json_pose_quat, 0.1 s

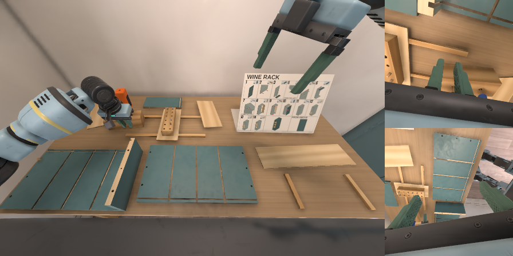R 462 -189 423, -6 17 -98, -94 -35 0, 108. L 573 300 124, 18 0 -98, 0 100 0, 20. Base. Head 0 50. Camera 183 0 565, 64 0 -77, 0 -100 0
{"right": {"position": [0.462, -0.189, 0.423], "rotation": [0.051, -0.818, 0.568, 0.074], "gripper": 0.108}, "left": {"position": [0.573, 0.300, 0.124], "rotation": [0.088, 0.001, 0.996, 0.000], "gripper": 0.020}, "base": [0.000, 0.000, 0.000], "head": [0.001, 0.873]}

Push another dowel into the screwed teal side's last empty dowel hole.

{"left": {"position": [0.589, 0.248, 0.124], "rotation": [0.089, 0.001, 0.996, 0.000]}}
